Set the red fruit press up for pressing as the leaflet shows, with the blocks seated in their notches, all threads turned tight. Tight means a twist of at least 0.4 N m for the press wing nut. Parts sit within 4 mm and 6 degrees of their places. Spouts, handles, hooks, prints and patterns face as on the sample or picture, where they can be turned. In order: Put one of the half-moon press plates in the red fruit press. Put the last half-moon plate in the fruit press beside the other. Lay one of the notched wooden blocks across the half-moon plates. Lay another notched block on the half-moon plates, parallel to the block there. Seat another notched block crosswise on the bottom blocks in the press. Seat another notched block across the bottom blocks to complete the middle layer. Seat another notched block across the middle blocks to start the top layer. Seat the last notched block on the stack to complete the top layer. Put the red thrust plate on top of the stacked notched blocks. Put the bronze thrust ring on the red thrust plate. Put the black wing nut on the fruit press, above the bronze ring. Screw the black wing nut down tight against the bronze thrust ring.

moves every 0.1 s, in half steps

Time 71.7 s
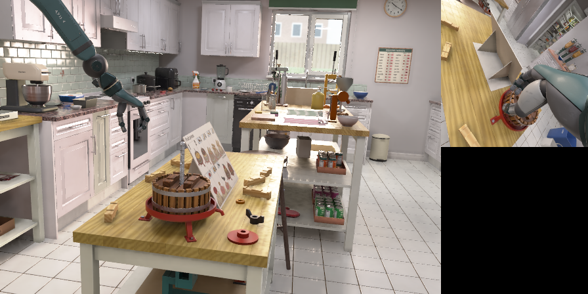C512 R427563586500600502591499540034t515522624i521572625m504571625e349444544

R490566583491470495500
R494572584493472495500
R495574582493474495500
R497574580493472495500
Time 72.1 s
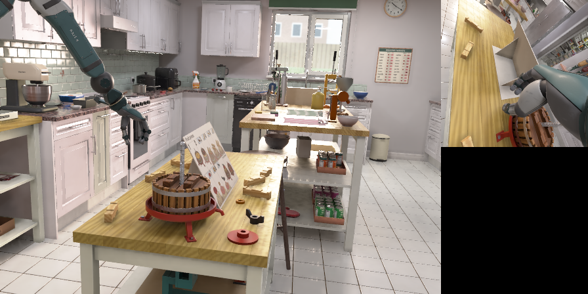C512 R426577602504600496581500559034t515522624i521572625m504571625e357455556

R495574578493474493500
R496570576493476493500
R495560566495478495500
R497548552495482495500
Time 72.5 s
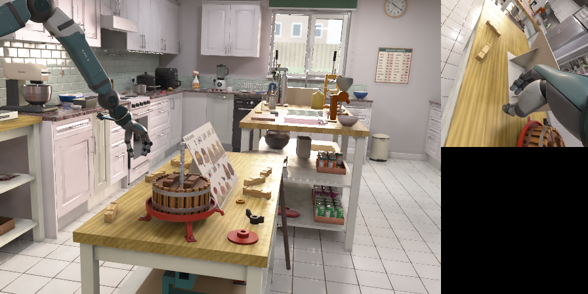C512 R426592617509599491569501572034t515522624i521572625m504571625e361469567

R497534538497488495500
R496522526498492498500
R498510514
R499504506
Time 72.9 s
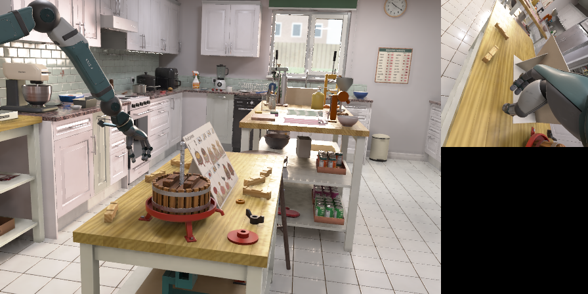C512 R425598623511599489564501577034t515522624i521572625m504571625e362475570

R500500502
hold
hold
hold
B504500500
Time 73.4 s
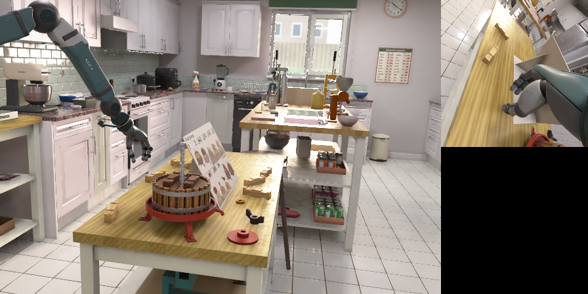C512 R425598623511599490564501577034t515522624i521572625m504571625e362475571

B512500501
B522500502
B531500502
B540500503
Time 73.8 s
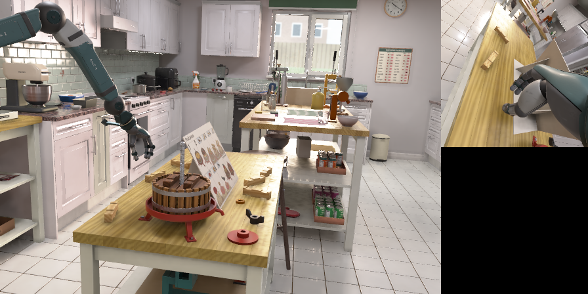C512 R426598632511599490564501577034t515522624i521572625m504571625e364475579

B549500503
B556500504
B561500504
B565500505
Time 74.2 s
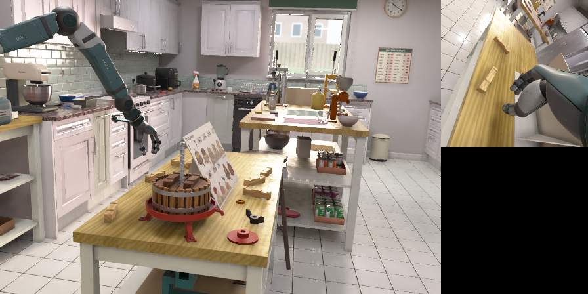C512 R430598659511599490563501578034t515522624i521572625m504571625e367475602

B569500505
B571501505
B571501505
B569500504
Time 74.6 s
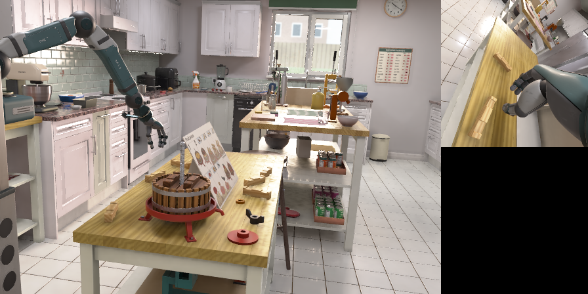C512 R432598691511599490561501579034t515522624i521572625m504571625e371475632

B566500503
B561500504
B555500505
B549500504
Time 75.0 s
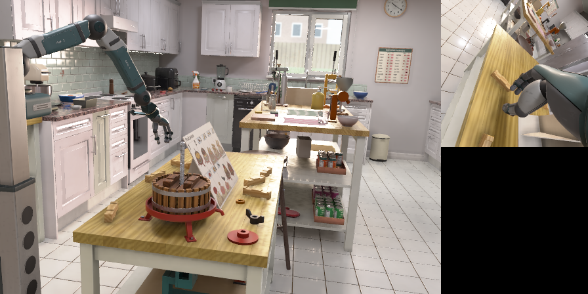C512 R435598717511599490561501579034t515522624i521572625m504571625e374475659

B541500503
B532500502
B522500502
B513500501
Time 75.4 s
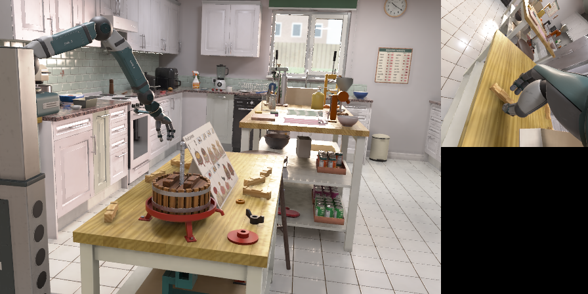C512 R436598730511599490560501580034t515522624i521572625m504571625e375475674

hold
hold
hold
hold
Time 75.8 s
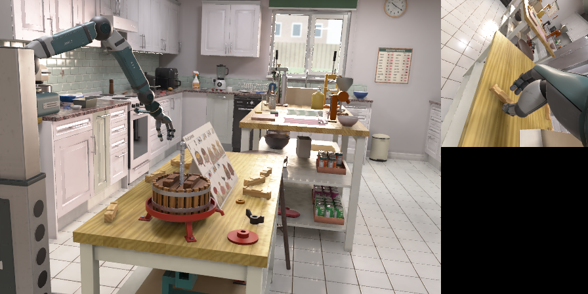C512 R436598730511599490560501580034t515522624i521572625m504571625e376475675

hold
hold
hold
hold
hold
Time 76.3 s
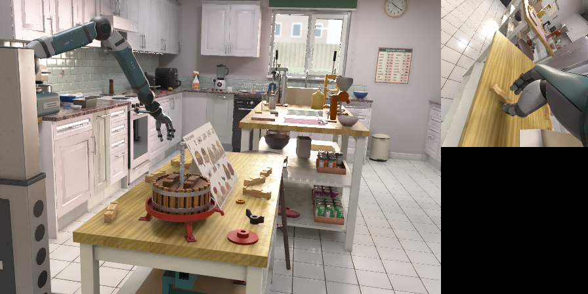C512 R436598730512599490560501580034t515522624i521572625m504571625e376475675

R505506505t500495500i500505500m500505500
R510512510
R519524516t500496500
R526532523
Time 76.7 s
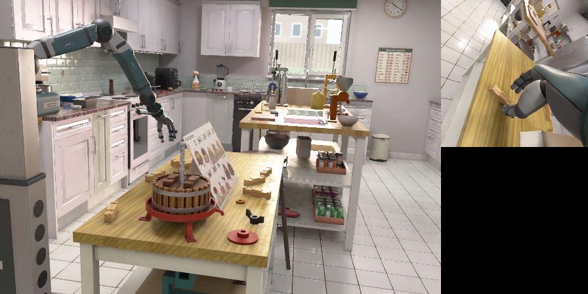C512 R438599732511599490560501580042t515518624i521576625m504576625e377478676

R533538531
R537542533
R535540531502500498500
R529536528
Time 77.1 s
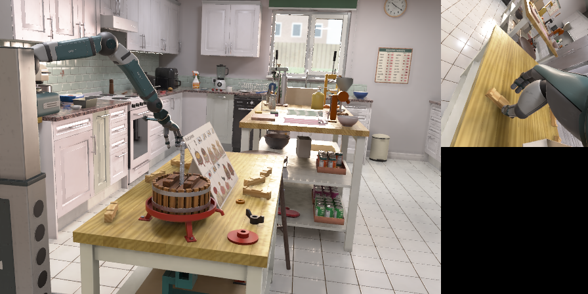C512 R446609739511599490560501580044t515517624i521577625m504576625e380491679

R523526521
R514516513
R507508505
R502502502
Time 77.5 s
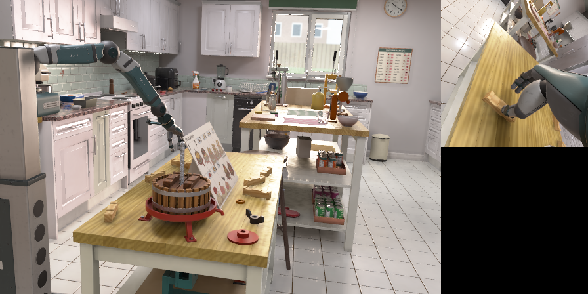C512 R449613742512599491560500580044t515517624i521577625m504576625e381499680

hold
hold
hold
R500512500
R500528500
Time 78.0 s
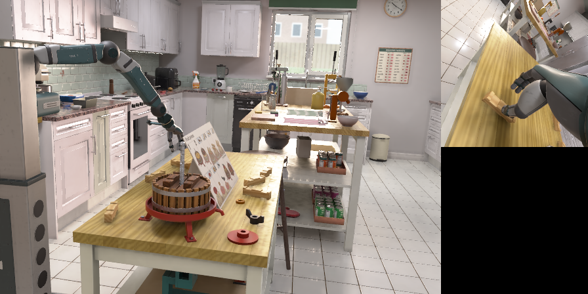C512 R449614742512599491560500580044t515517624i521577625m504576625e381499680

R500550500
R502560502
R500556500
R500542500
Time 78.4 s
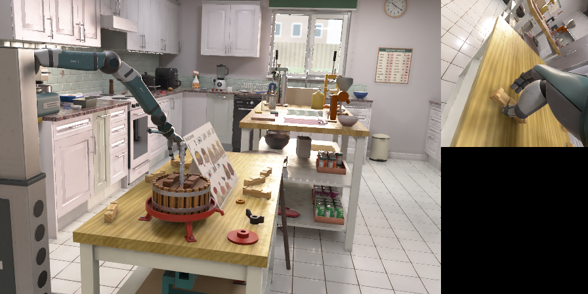C512 R449625743512599491560500580044t515517624i521577625m504576625e382510681

R500526500
R500514500
R500506500
hold
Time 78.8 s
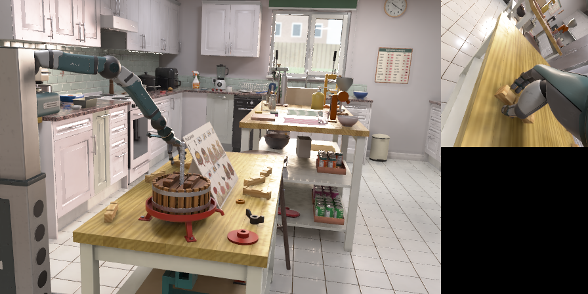C512 R449629742512599491560500580044t515517624i521577625m504576625e382514681

hold
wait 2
Rt500513500i500489500m500488500
hold
Rt500512500i500488500m500487500
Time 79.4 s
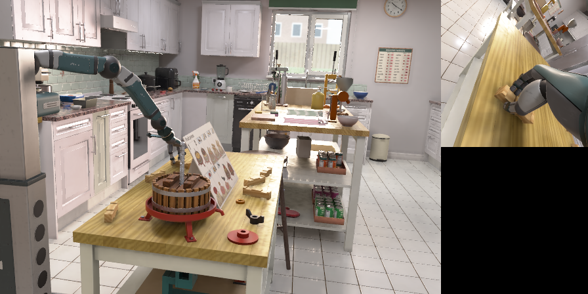C512 R449629743512599491560500580024t515528624i521567625m504566626e382514681

Rt501504499i500498499m500498499
Rt502516495i500490497m500495497
Rt504531487i500482493m500491495
Rt504537482i499476490m501487494
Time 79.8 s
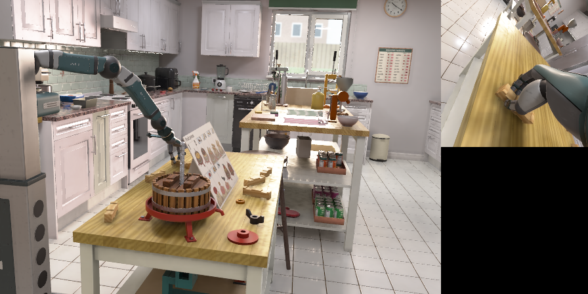C512 R449629743512599491560500580018t516532623i521565625m504565625e382514681

hold
Rt504535483i499475490m501486494
Rt504534484
hold
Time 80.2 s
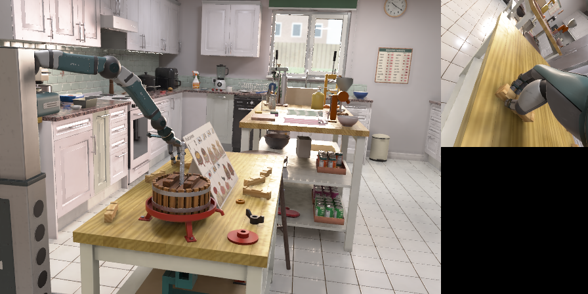C512 R449629743512599491560500580017t515532623i523564625m505565625e382514681

Ri497477491m500486495
Rt504533485i497479492m499487495
Rt504531486
R500498500t504529487i499480492m500488495
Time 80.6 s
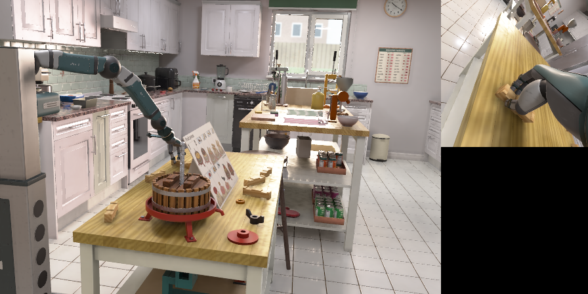C512 R449629743512599491560500580018t515532623i522564625m504565625e382514681

R500494500t504528488i498481493m500489496
R500486500t504527489i498482493
R500474500t503526489
R497464493t503526490i500482494m501490496
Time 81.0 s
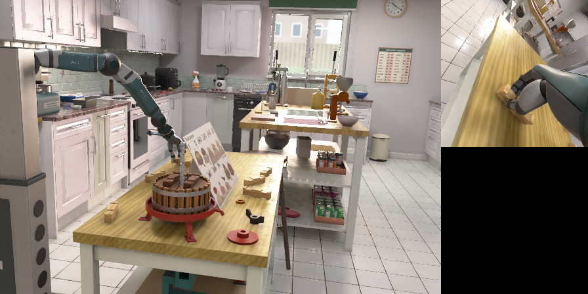C512 R449625743512599491560500580018t515531624i520565625m503564625e382511681

R495454485t503525490
R491448470500502500500
R488444453500504500500
R486448434500506500500t502525490i499483494
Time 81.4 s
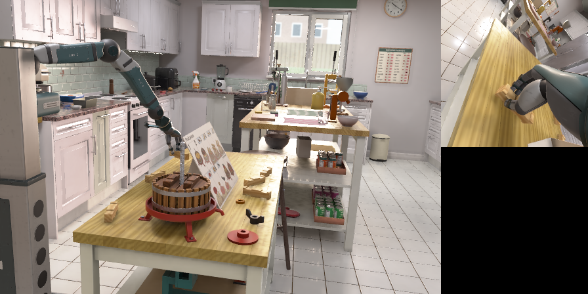C512 R448615737512599491562499579018t516531624i521564625m504564625e382497678

R481456417500508500500
R480462403500510502500
R477464396498512502500t502526490
R477466392500514502500
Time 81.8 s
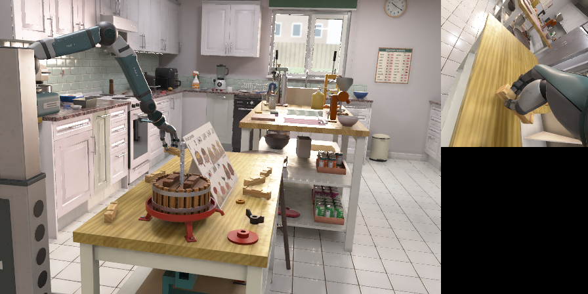C512 R442606715512599490568499573018t515531624i521564625m504564625e382480671

R477466392500514500500
R477466392498514500500
R477466392498516502500
R477468392500516502500
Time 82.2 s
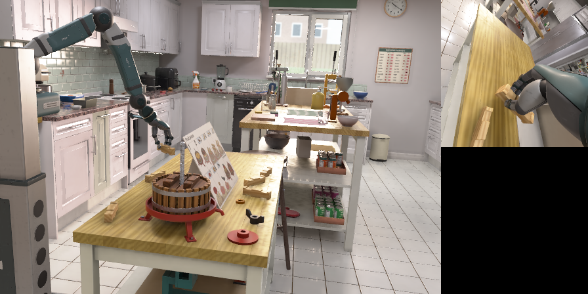C512 R437598693510599489576499565018t515531624i521564625m504564625e381467660

R478466390500518502500
R478466390498518502500
R478466390498520500500
R478468390500520500500
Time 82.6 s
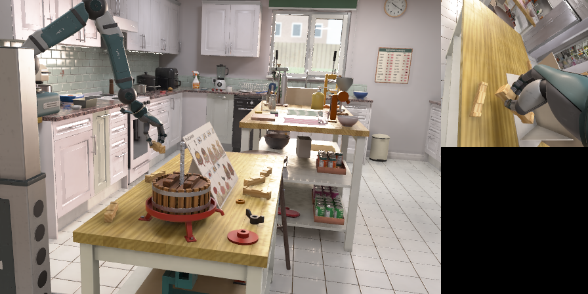C512 R431591670509599488584499554018t515531624i521564625m504564625e378457649

R478468390500522500500
R478466390500524502500
R478466390498524502500
R478466388498524500500
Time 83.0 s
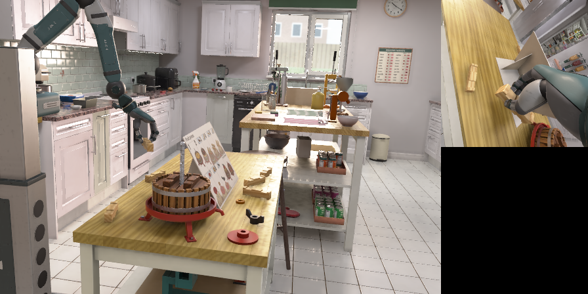C512 R426584648506599487592499539018t515531624i521564625m504564625e373448637

R478466388498526500500
R478466388500528502500
R478466388500530502500
R478466388498530500500
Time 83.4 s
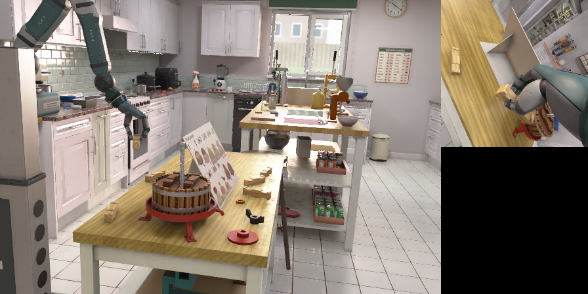C512 R421577626503599486598500519018t515531624i521564625m504564625e366441625

R478466388498530500500
R478466388498530500500
R478466390498530502500
R480470401500528502500
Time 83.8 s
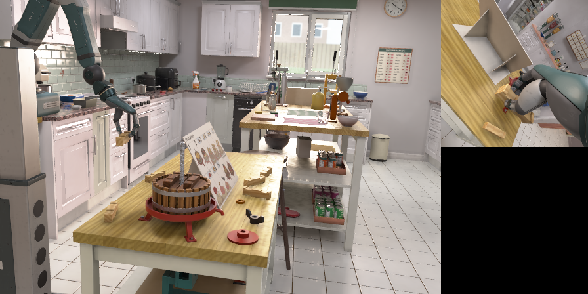C512 R416570605500599485600499498018t515531624i521564625m504564625e356436617

R481476415500524502500
R486480434498518500500i500482493
R490486453498512500500
R495492471
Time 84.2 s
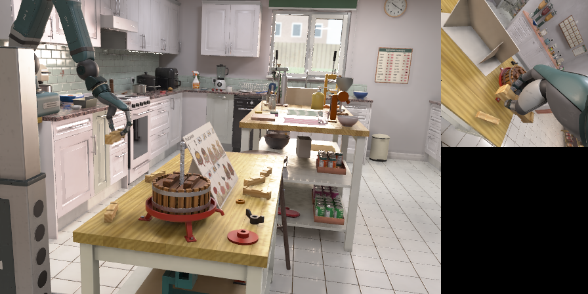C512 R413566593498599485599500486018t515531624i522564625m504564625e350434613

hold
Rt503528489
R498500498
hold
hold
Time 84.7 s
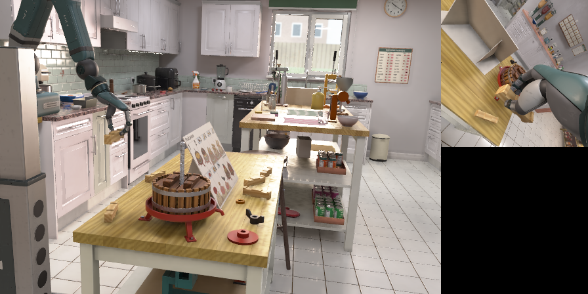C512 R413566592498599485599500486018t515531624i522564625m504564625e350434613

hold
B496500498
B485500491
B470501481
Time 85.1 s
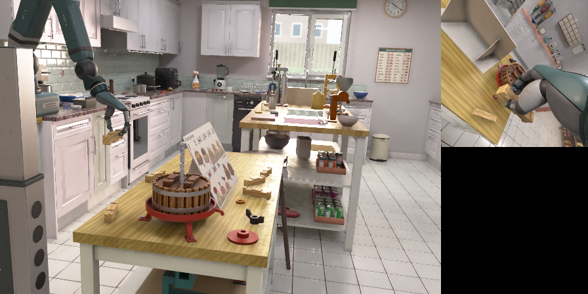C512 R412566587498599484599500485018t515531624i522564625m504564625e350434610

B456501471
R499500492 B447502466
B443502464
B445502465
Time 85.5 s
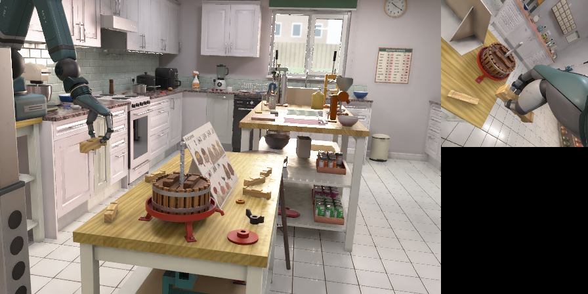C512 R406566555496599485597500475018t515531624i522564625m505564625e346434586

B451501470
B462501477
R500498502500500500500 B477500486
R500498504
